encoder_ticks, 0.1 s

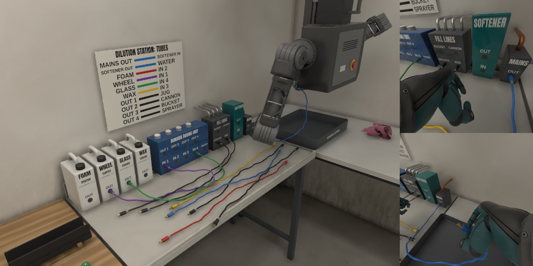R joints 38 111 -74 126 117 -25 -2, 324 -394 275, -22 41 -89, 97 10 -20, 1, tips 20 36 106, 18 59 108, 6 46 63, -10 44 56. L joints 3 23 -61 109 -22 -74 115, 364 10 82, 18 -42 -89, -79 -60 12, 11, tips 17 -29 106, 18 -65 108, 7 -44 74, -10 -40 66. Torso joints 546. Base. Camera -599 1339 789, 68 -62 -39, -68 -73 -3
2480,3313,1209,3480,3380,1763,2020,1,20,36,106,18,59,108,6,46,63,-10,44,56,2080,2309,1352,3288,1792,1201,3360,11,17,-29,106,18,-65,108,7,-44,74,-10,-40,66,546,0,0,2048

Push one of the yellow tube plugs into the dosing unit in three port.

2480,3314,1210,3481,3380,1763,2022,0,20,46,101,20,50,103,6,46,63,-11,43,55,2102,2331,1301,3300,1798,1235,3309,11,17,-29,106,18,-66,108,7,-44,74,-10,-40,65,546,0,0,2048
